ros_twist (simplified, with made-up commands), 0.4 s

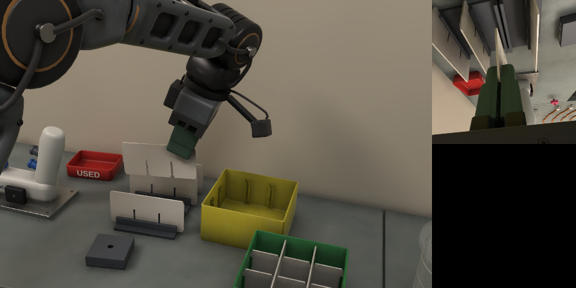R 538 97 133, -17 30 -94, -89 -46 1, 1. Base. Camera 27 -390 467, 70 57 -42, 65 -76 4

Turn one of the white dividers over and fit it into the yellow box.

twist: {linear: {x: 0.047, y: -0.029, z: 0.111}, angular: {x: -1.04, y: -0.49, z: -0.04}}
gripper: {position: 0.000}
cmd_vel: {linear: {x: 0.000, y: 0.000}, angular: {z: 0.000}}
